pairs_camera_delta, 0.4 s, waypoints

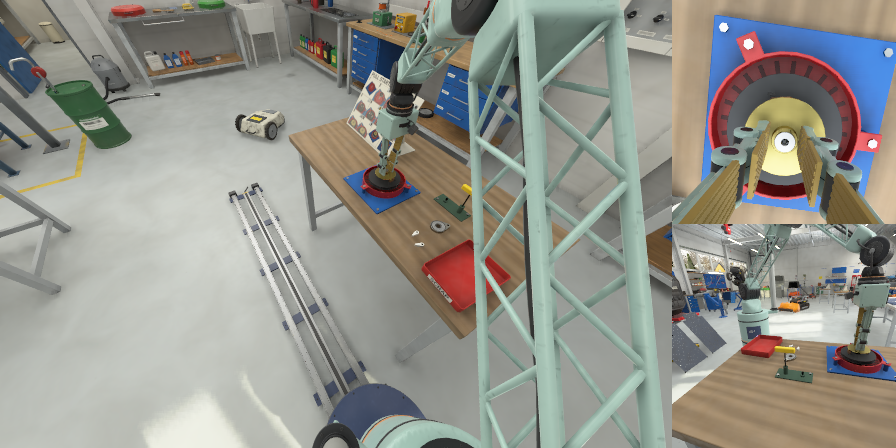R 217 -240 955, 0 62 78, -85 41 -32, 32. Base. Camera 697, 0 -62 -78

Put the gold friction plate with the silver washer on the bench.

position x=+0 y=-2 z=-2 grip=-32 | base forward=+0 left=+0 turn_left=+0.0
